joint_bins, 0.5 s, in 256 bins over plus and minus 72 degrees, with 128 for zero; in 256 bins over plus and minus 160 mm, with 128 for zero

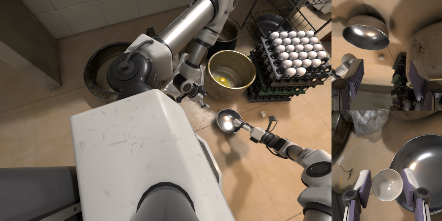R joints 82 -18 55 74 -63 79, 521 107 151, -28 83 -49, 75 -13 -65, 43. L joints 101 29 140 -27 70 -29, 382 272 207, 59 -25 -77, 29 95 -8, 62. Torso joints 89. Camera 73 54 875, 13 34 -93, 93 -36 0

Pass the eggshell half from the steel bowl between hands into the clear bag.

133 127 140 143 116 149 111 117 95 123 127 168 142 165 128
